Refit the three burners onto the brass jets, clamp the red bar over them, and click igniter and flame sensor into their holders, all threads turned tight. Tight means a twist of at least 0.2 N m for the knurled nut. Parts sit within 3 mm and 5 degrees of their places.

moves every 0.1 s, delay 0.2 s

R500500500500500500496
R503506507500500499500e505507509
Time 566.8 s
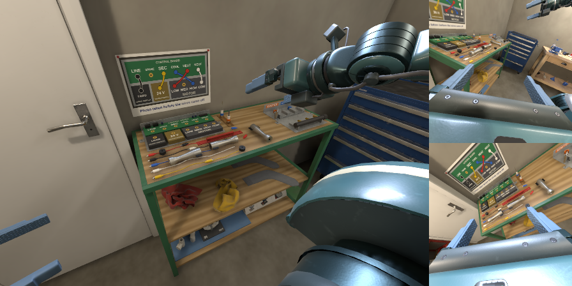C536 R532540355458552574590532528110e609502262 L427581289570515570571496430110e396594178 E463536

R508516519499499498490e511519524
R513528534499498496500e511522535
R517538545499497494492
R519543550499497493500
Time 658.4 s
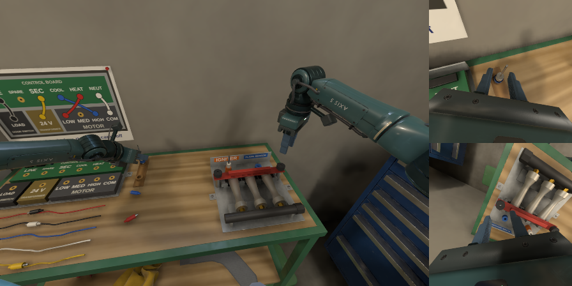C536 R557588362502600501433502426041e585544292 L429612384527569567593499463029e381541289 E512536

hold
hold
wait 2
L503488500
L508477500500501500500
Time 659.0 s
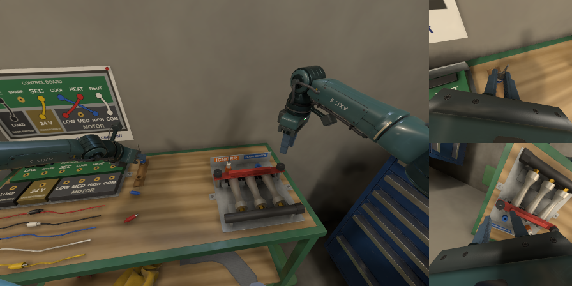C536 R557588362502600501433502426041e585544292 L429612384527569567593499463015e381541289 E512536

L525474499500505500500
L542479498500508500500
L554483498500509500500e515491520
L557485498500510500500e518489522
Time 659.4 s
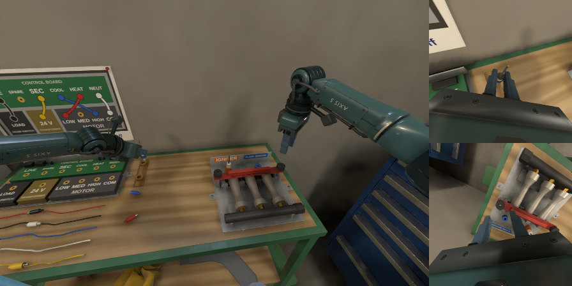C536 R557588362502600501433502426041e585544292 L433605384529569566592499461015e381540288 E512536

L560486497500510500500
L562486497500511500500
L564485497500511500500
L564486496500511500500e531491526
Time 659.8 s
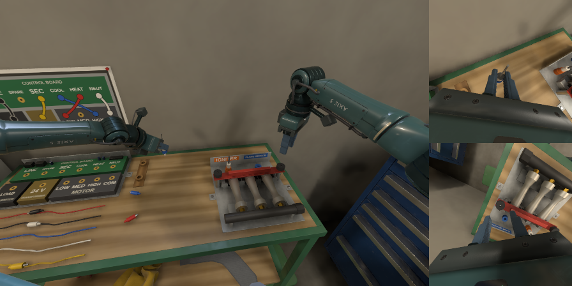C536 R557588362502600501433502426041e585544292 L457598383537569562586500448015e388536297 E512536

L564486496500511499500e534489525
L564486497500511499500e537490524
L564486497500512500500e539492522
L564486496500512500500e541493520
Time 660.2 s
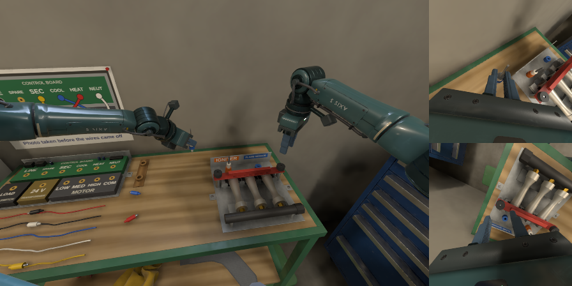C536 R557588362502600501433502426041e585544292 L484593381547570555576500435015e401533308 E512536

L564487496501511500500
L565491496501511500500
L565497496500511500500
L563505496500511500500
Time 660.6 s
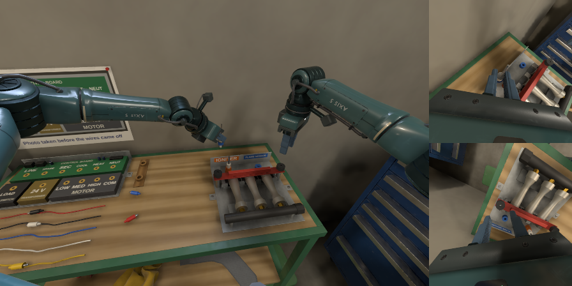C536 R557588362502600501433502426041e585544292 L511587379555570546564500423015e418530317 E512536

L555521496500510499500
L544534497500508499500
L526537499500505500500
L511531500501502500500
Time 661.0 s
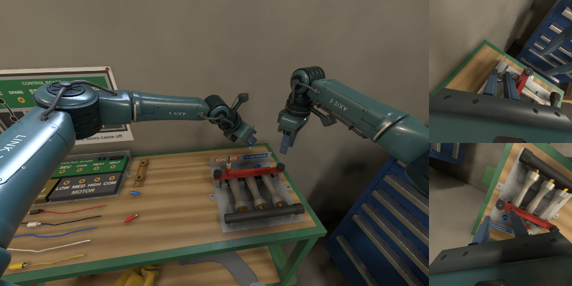C536 R557588362502600501433502426041e585544292 L537589378562570537551500414015e438536322 E512536

L502518500
L499507500
hold
hold
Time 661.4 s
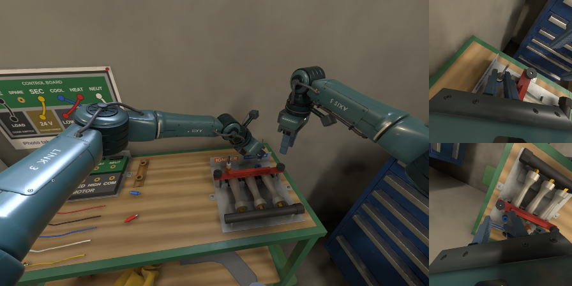C536 R557588362502600501433502426041e585544292 L544602377563569534547500412015e446544322 E512536

L501507500499500500500
L503514499499500499500
L503518499499500499500
L501516500e504505499
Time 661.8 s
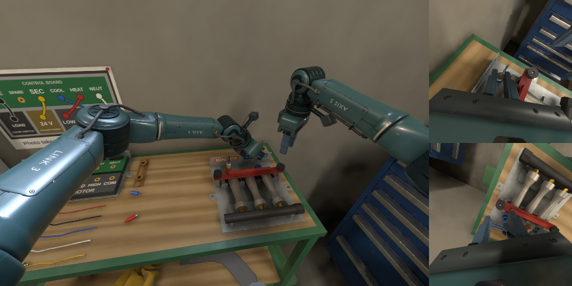C536 R557588362502600501433502426041e585544292 L544604377563570534548499412015e447545322 E512536

L500514500e503504499
L500512500
L499514499
L499513500
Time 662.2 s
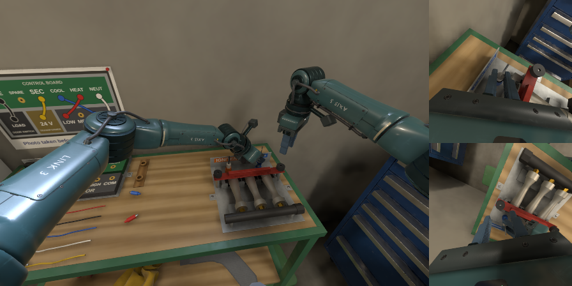C536 R557588362502600501433502426041e585544292 L545610377564569534548499412015e448548322 E512536

L498513499
L498516499
L498517499
hold
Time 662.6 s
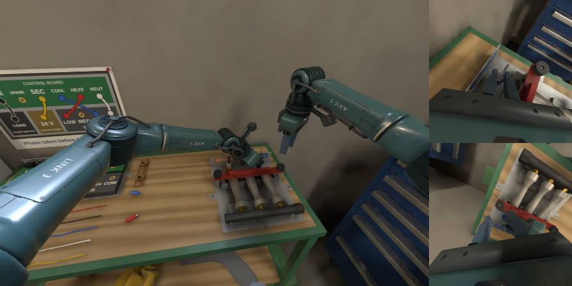C536 R557588362502600502433502426041e585544293 L545612378565568534548499412015e449551323 E512536

hold
L499512499
L499507499
L499503500
L499499500
L499498500
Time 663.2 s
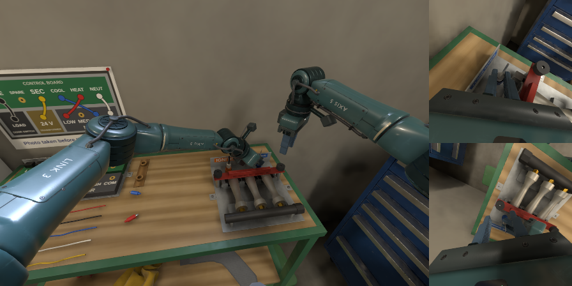C536 R557588362502600501433502426041e585544292 L545612377565568534548499412015e448550322 E512536

hold
hold
L499499500499500500519
hold
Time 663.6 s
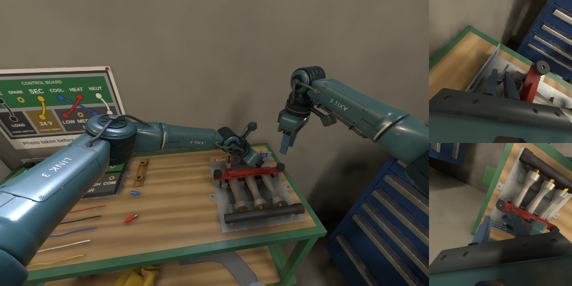C536 R557588362502600501433502426041e585544292 L545612377564569534547499412015e448550322 E512536

hold
hold
hold
L500499499
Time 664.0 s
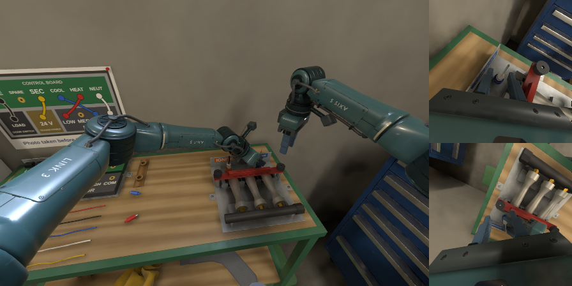C536 R557588362502600501433502426041e585544292 L544612377564569533547498412034e448550322 E512536

L497487498
L492473496500499500505
L478465489
L465465481500500500508
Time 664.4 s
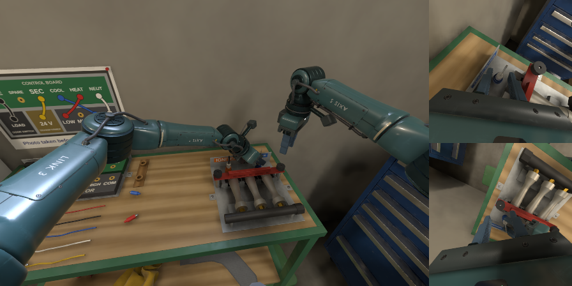C536 R557588362502600501433502426041e585544292 L543609376564569533548498412034e447549322 E512536

L455465477
L453467476
L460473479
L470480483e467486487
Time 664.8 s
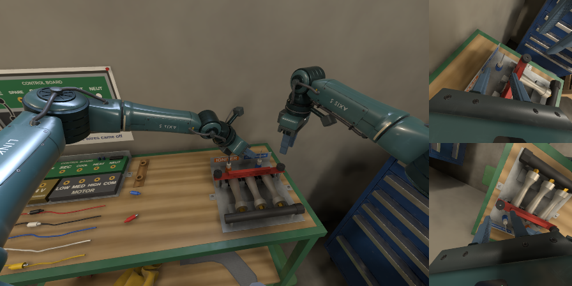C536 R557588362502600501433502426041e585544292 L529594369564569534548498412043e431536321 E512536

L484490490e483490492
L494497497500500501503e494496497
hold
hold
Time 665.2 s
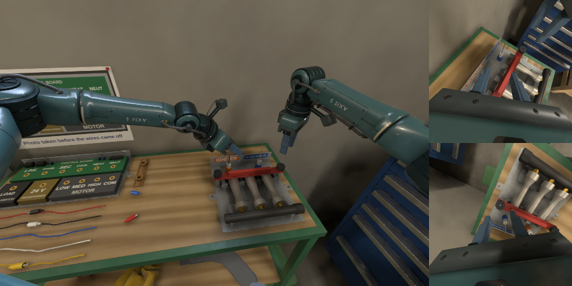C536 R557588362502600501433502426041e585544292 L518587363564569534548498412043e416530316 E512536

hold
hold
hold
hold
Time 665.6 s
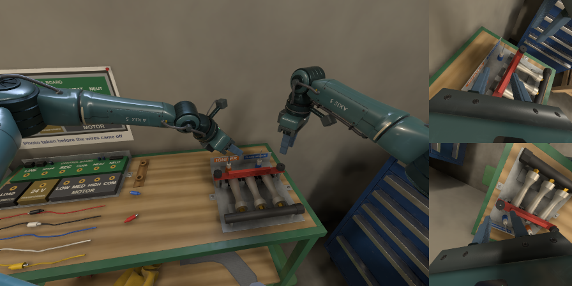C536 R557588362502600501433502426041e585544292 L518587363564569534548499412046e416530316 E512536

hold
hold
hold
hold
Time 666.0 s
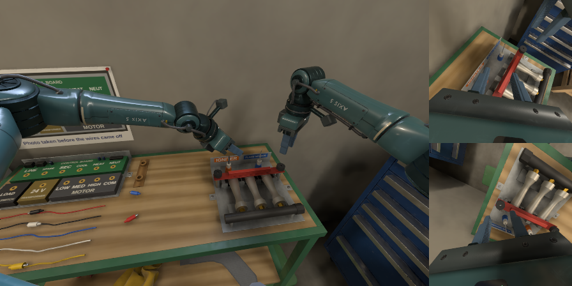C536 R557588362502600501433502426041e585544292 L518587363564569534548499412046e416530316 E512536

done
